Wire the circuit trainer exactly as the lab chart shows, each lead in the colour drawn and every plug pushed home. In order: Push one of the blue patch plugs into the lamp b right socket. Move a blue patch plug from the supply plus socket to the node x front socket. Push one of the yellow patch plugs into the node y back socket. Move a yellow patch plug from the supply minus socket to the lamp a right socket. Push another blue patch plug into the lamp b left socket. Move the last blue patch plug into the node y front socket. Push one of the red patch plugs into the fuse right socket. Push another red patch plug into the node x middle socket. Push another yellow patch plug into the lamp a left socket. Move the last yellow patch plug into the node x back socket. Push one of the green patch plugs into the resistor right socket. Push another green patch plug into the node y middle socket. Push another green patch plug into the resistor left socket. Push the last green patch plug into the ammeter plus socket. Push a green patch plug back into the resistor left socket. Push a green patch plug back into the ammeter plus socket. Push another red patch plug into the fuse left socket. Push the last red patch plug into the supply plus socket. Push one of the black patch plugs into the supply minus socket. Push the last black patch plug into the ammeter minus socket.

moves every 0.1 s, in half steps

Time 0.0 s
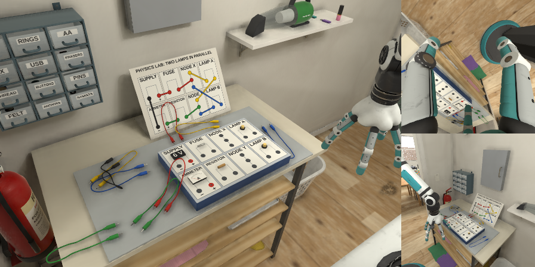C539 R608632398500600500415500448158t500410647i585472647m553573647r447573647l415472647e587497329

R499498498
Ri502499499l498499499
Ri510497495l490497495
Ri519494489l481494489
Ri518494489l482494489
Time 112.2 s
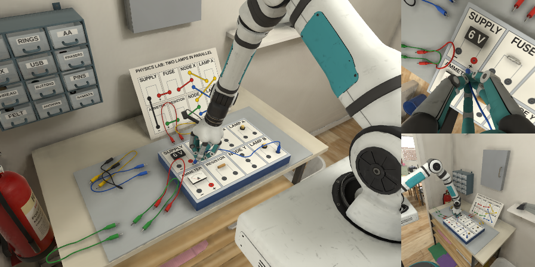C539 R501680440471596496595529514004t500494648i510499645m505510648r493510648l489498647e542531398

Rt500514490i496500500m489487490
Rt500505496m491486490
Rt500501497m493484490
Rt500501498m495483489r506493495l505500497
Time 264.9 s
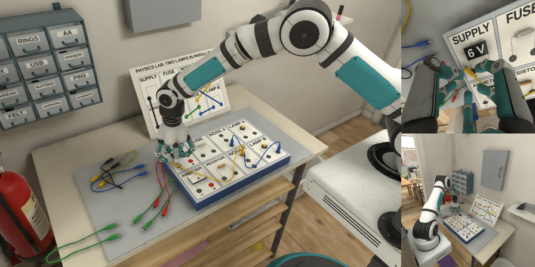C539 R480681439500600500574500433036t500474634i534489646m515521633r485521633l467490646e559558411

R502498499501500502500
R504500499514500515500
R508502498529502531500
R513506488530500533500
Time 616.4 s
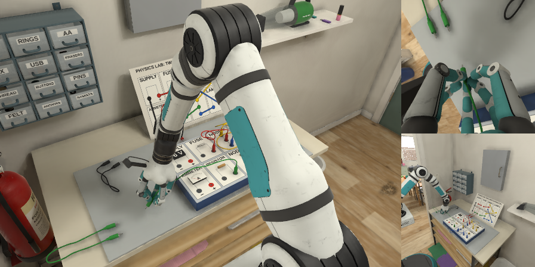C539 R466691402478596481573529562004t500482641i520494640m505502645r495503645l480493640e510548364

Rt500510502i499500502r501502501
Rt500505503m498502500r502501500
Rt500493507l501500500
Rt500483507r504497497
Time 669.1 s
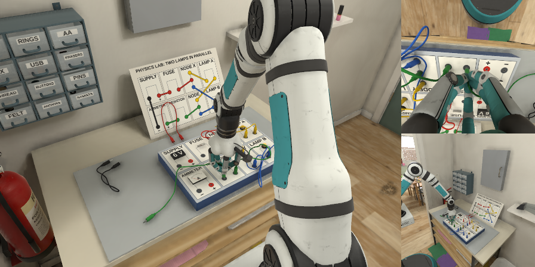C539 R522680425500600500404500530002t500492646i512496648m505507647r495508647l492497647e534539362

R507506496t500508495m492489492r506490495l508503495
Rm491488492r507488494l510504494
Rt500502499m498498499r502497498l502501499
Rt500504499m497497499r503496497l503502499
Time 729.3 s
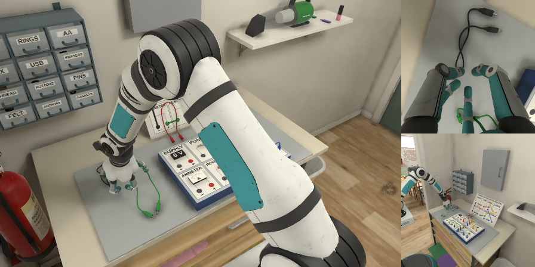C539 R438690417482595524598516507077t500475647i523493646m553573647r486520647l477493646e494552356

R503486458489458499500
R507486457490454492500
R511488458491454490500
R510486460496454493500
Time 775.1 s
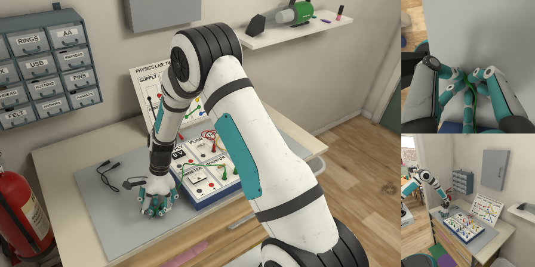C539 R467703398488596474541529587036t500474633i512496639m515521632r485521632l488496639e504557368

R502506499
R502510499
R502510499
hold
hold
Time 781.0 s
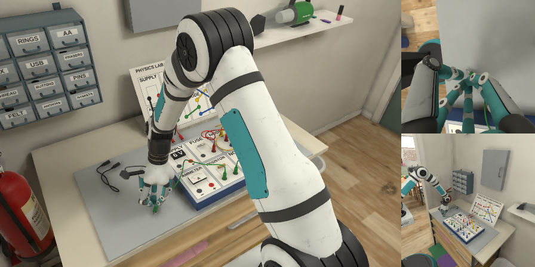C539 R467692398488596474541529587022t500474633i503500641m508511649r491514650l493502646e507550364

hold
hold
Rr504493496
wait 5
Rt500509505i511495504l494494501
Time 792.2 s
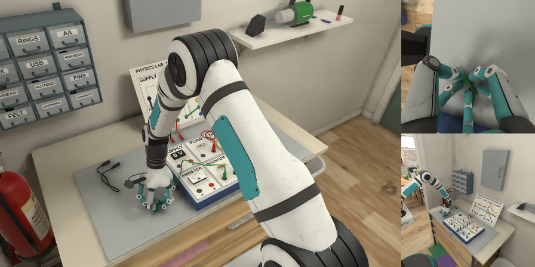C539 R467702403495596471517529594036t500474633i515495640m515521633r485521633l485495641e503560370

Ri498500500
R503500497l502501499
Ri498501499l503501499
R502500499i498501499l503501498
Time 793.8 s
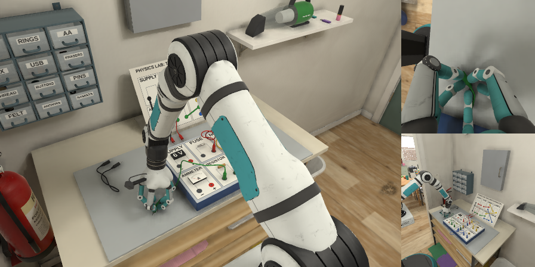C539 R467703403495596471517529594036t500474633i511496639m515521633r485521633l488495639e503561370

hold
hold
Ri490504496l509504497
Ri489504495l510504496
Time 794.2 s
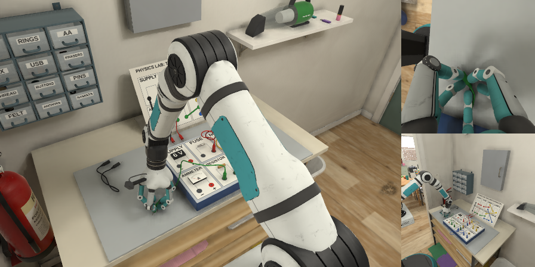C539 R467703403495596471517529594036t500474633i511496639m515521633r485521633l489496639e503561370

hold
hold
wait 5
R504496499
R504486499
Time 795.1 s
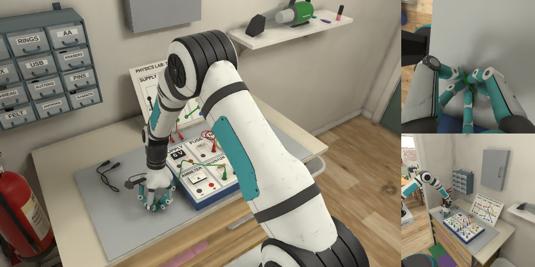C539 R467702403495596471517529594036t500474633i510498640m515521633r485521633l489497640e503560370

R502472499
R502458499
R502450499
R504454499
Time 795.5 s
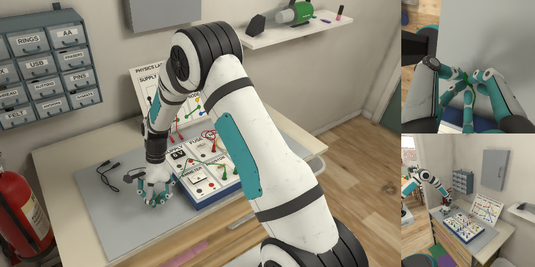C539 R467696403495596471517529594036t500474633i510499640m515521633r485521633l489498640e505555367

R504472499
R502490499
hold
hold
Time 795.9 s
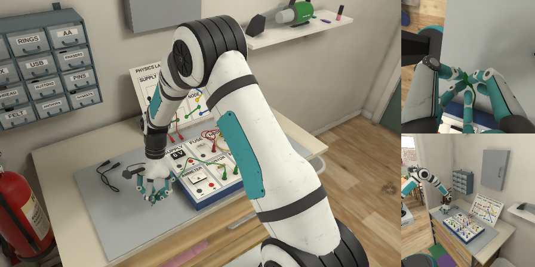C539 R467692403495596471517529594036t500474633i510499640m515521633r485521633l489498640e505553366

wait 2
Rm500501504r499501504
hold
Rm501501504r499501504
Rm502503504r498502504
Rm502503504r498503504
Rm502503504r498503504
Rm502503504r498504504
hold
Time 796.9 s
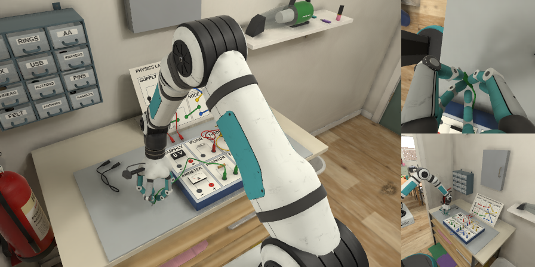C539 R467692403495596471517529594045t500474633i510499640m519527642r481527643l489498640e505553366

hold
hold
Rm503504504r497504504
hold
Rm503504503
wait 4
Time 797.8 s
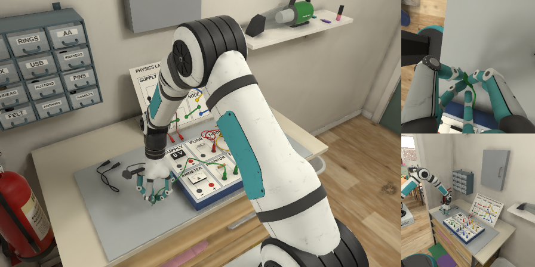C539 R467692403495596471517529594053t500474633i510499640m523531647r477532647l489498640e505553366

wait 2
Rm495494502r504493502
hold
Rm495494502r504493502
Rm495493501r505494501
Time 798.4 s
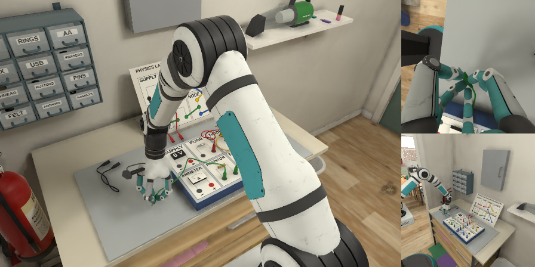C539 R467692403495596471517529594044t500474633i510499640m518526649r481525649l489498640e505553366

Rm496493501r505494501
Rm496493501r505494501
Rm495493500r505493500
hold
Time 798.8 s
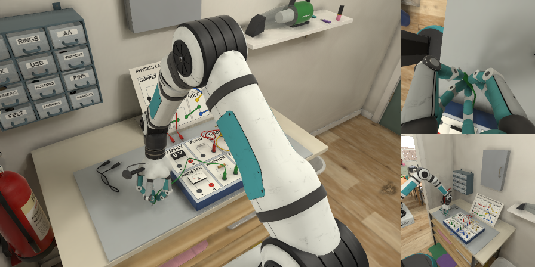C539 R467692403495596471517529594032t500474633i510499640m513518650r486519650l489498640e505553366

hold
Rm494492498r507491497
Rm494491498r507491497
Rm494491497r506491497
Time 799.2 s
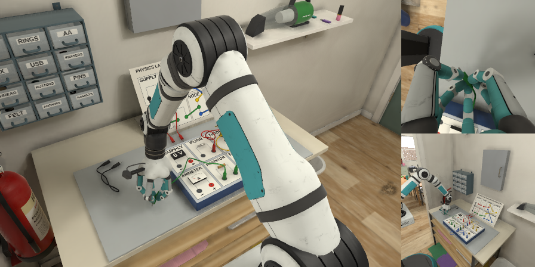C539 R467692403495596471517529594021t500474633i510499640m509512649r491512649l489498640e505553366

Rr505492497
Rm495493496r508489495
Ri490503493m492490494r508490494
hold
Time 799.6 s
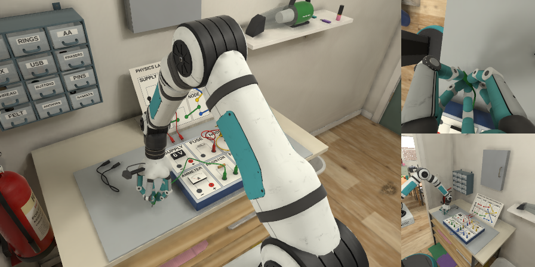C539 R467692403495596471517529594017t500474633i510496640m507509648r493509649l489496640e505553366

hold
Rm495496497
Rm493495495
Rm492494494
Rm490493493
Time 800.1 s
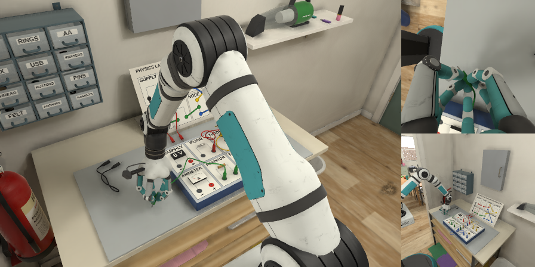C539 R467692403495596471517529594016t500474633i510496640m507509648r493509649l489496640e505553366

Rt500499507i506498500m489492492r501500500l494498499
Rt500509505i508498500m487490490r501500500l492498500
Rt500510505i508498500m487489490r501500500
Rt500510504i510497502m489490492l492499499
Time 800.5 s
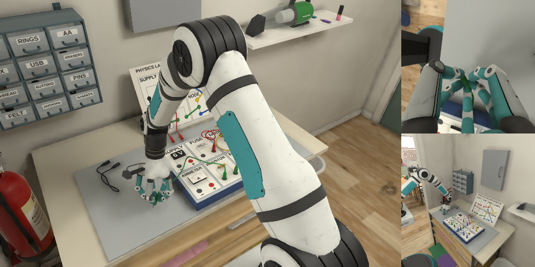C539 R467692403495596471517529594013t500476640i516495640m502507645r491509650l482494640e505553366

Rt500510503i506498502m492490493l491498500
Rt500511502i503499502m496490495l493498501
Rt500511502i500500501m500494499l500499503
hold
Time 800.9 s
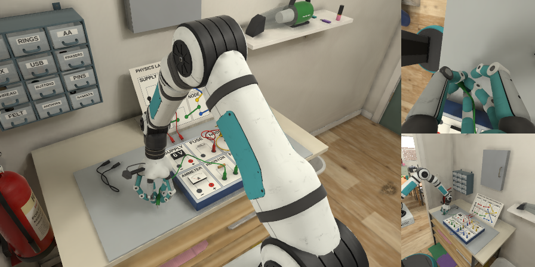C539 R467692403495596471517529594002t500486645i521493642m500499642r491509650l473492641e505553366

Rt500494501i499500500m505507504l509501500
Rl511501499
Rt500493500l512500497
Rt500493500l514500495
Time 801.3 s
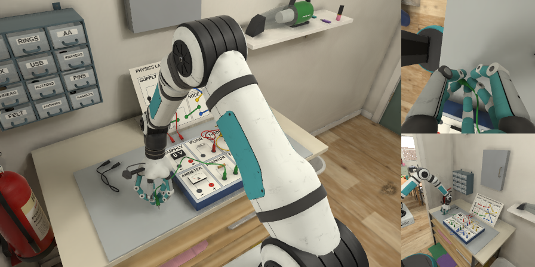C539 R467692403495596471517529594009t500480646i521493642m504504646r492510650l479494643e505553366

Rt500493500l513500492
Rt500496499l510499494
Rt500502499l504498496
Rt500510498l498498498
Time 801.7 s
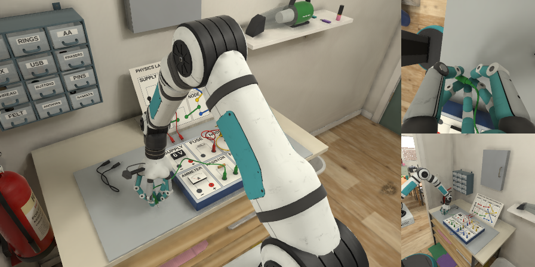C539 R467692403495596471517529594015t500473647i520493642m506505646r492510650l487494639e505553366

Rt500516497l492497500
Rt500511499i493503500m498499499r504495496l507503500
Rt500511501l508502500
Rt500512500i492503500l508500500
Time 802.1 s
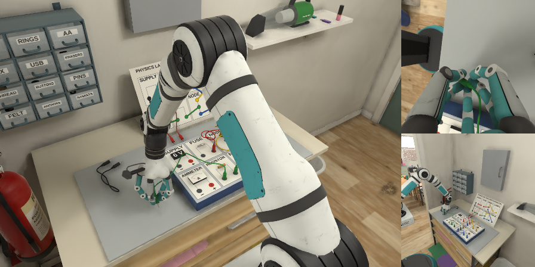C539 R467692403495596471517529594008t500481648i517494642m506504646r493508648l484498640e505553366

Ri492503500l510497500
Rt500515496i492503500l511493500
Rt500522491i492503500l511491500
Rt500528484i492503499l512491499
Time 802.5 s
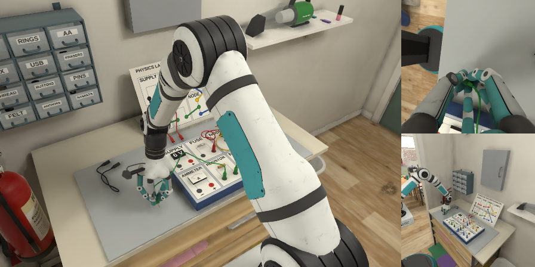C539 R467692403495596471517529594007t500486651i511496645m506507647r493509648l485501643e505553366

hold
Rt500507494i496502500m498497498l510496500
Rt500503495l512491500
Rt500502495i497501500
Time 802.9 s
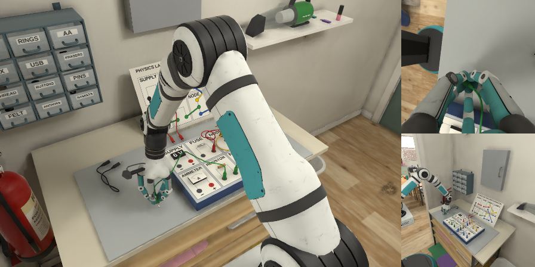C539 R467692403495596471517529594009t500486650i509496646m506508648r494511649l484503646e505553366

Rt500510491l512490499
Rt500520485l512490499
Rt500528481
Rt500524487
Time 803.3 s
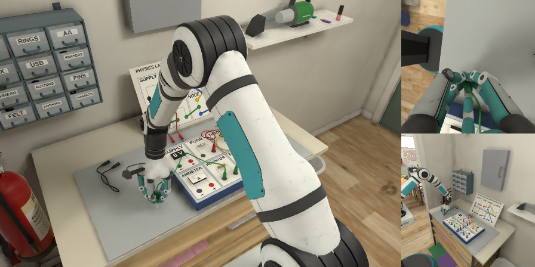C539 R467692403495596471517529594007t500487646i508496646m506508648r493510648l483501650e505553366

R500498494510500499500
R500498485522500496500t500503502r506492494
R499498480529500494500t500504501
R499498482530500496500t500506500l518494493
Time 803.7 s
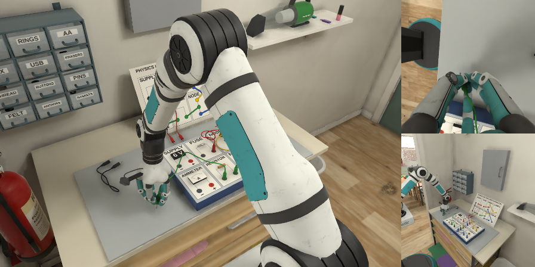C539 R467692401498599484517516597005t500491647i509499647m506511648r493508647l479497653e504549361

R501498487520500499500l518495493
Rt500510495
R502500499502500499500t500510493l519496493
hold
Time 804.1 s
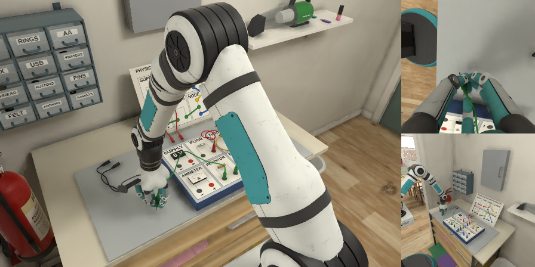C539 R466692400498600493517507598003t500492648i510499647m506511648r494507646l478495653e504546358

hold
Rt500502497
Rt500503496
Rt500491499i504497500m503501499r495507501l502498498
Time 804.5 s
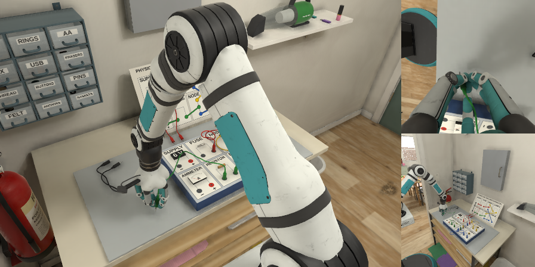C539 R466692400499600493517507598004t500491647i510499647m506511648r494506646l478495653e504546358

Rt500490499r495507501l501498498
Rt500489499m502501499
Rt500491501i502499500m500500499
Rt500499502r500501500l502499499
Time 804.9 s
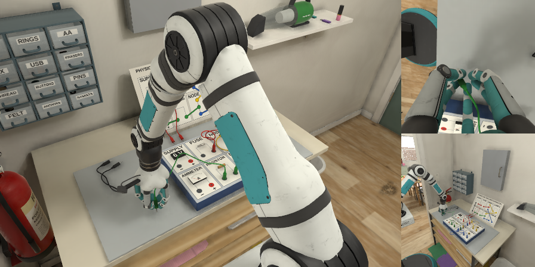C539 R466692400499600493517507598018t500479646i513496647m509511647r490512646l478493651e504546358

Rt500508502l501499499
Rt500510502
Rt500510501r500499500l501498499
Rt500513498
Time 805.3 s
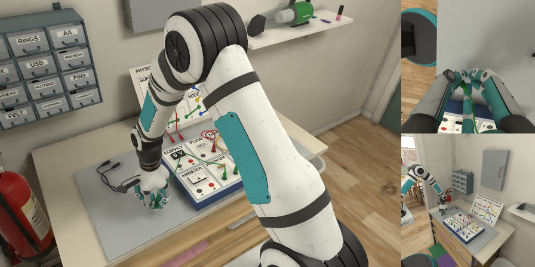C539 R466692400499600493517507598013t500485649i513496647m508511647r490512646l476493651e504546358

Rt500513495l502498498
Rt500510493
Rt500496498
hold
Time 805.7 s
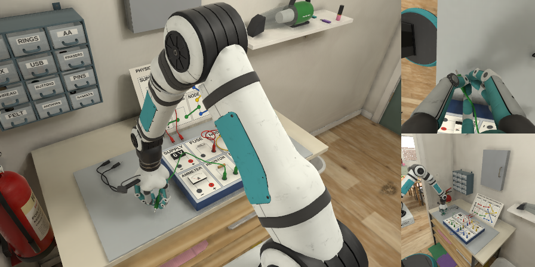C539 R466692400499600493517507598007t500495645i514496647m508511647r490511646l476491650e504546358

hold
Rt500498502i492502498m496494499r506494499l496500498
Rt500506500l508504499
Rt500512498
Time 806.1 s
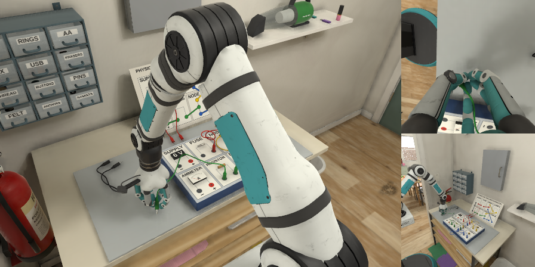C539 R466692400499600493517507598005t500490647i512496647m506509647r493508647l474491649e504546358

Rt500506499i494502498m497496498l509504500
Rt500502499
Rt500500498
hold
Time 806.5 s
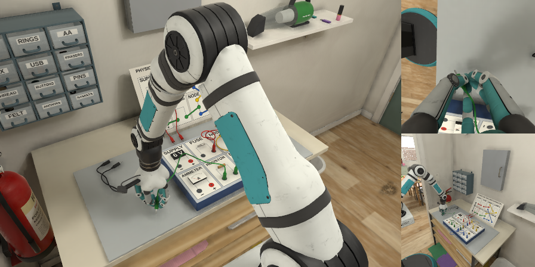C539 R466692400499600493517507598003t500493647i512497648m506509647r493507647l477495651e504546358

Rt500501499
hold
hold
Rt500494500i502499499m502503499r499505500l512501494
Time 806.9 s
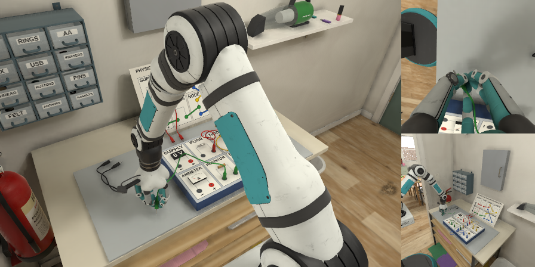C539 R466692400499600493517507598003t500492647i511497648m506509647r493507647l478495651e504546358

hold
hold
Rt500494500
Rt500495500l506500497
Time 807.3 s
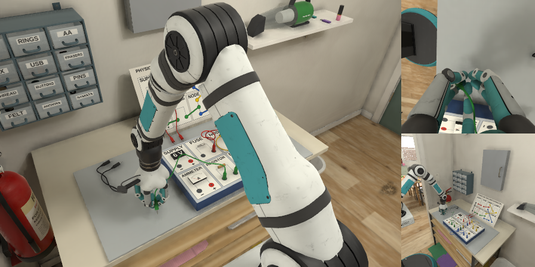C539 R466692400499600493517507598012t500485647i513496647m508511646r492511647l488496646e504546358

hold
Rt500501500
Rt500503500
Rt500504500
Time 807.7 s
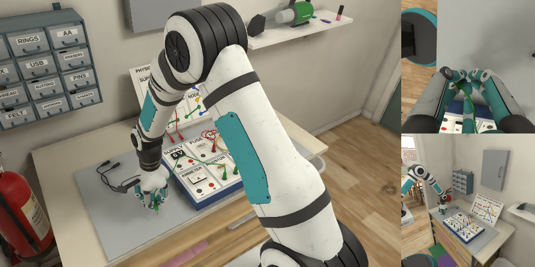C539 R466692400499600493517507598014t500483647i513496647m508511646r492512647l491496644e504546358

Rt500505500
Rt500506499
Rt500506498
Rt500502499
